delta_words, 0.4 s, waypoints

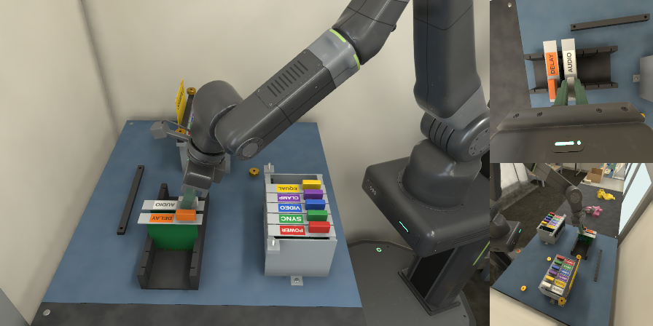R -112 527 511, -33 94 0, 1 1 100, 12. Camera 650, 0 64 77, 100 -1 0

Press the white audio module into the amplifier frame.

R right 15 up 114 away 5 close 12
